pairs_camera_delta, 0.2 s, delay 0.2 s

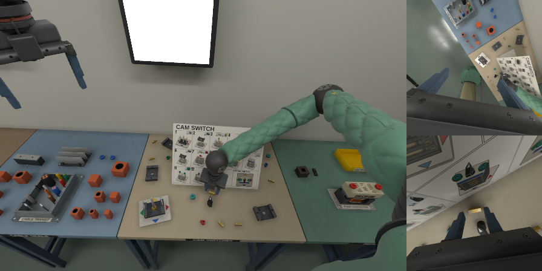R 40 252 855, -5 73 69, 95 26 -20, 43. L -318 -92 385, -5 73 68, 71 -45 54, 110. Base. Camera 1681, 5 -73 -69

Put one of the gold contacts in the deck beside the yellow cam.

R: position x=-1 y=+13 z=+11 rotation rx=+0.0 ry=-0.1 rz=+0.0 | L: position x=+0 y=+0 z=+0 rotation rx=+0.1 ry=+0.0 rz=+0.0 | base forward=+0 left=+0 turn_left=+0.0
